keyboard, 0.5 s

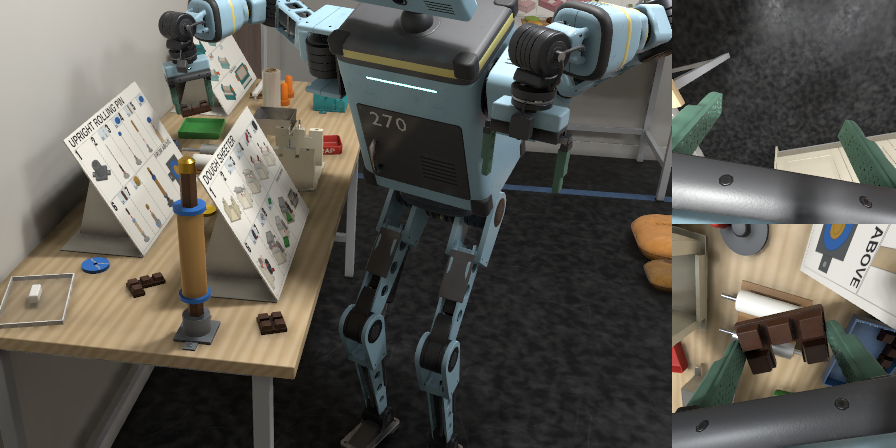R -348 687 2002, 14 99 4, -93 15 -34, 76. L 316 523 1214, 0 100 0, 84 0 -54, 110. Base. Camera 887, 1 45 89, 100 -3 0

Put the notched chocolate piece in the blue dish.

R> a65 f53 w96 i1 q36 l2 x8
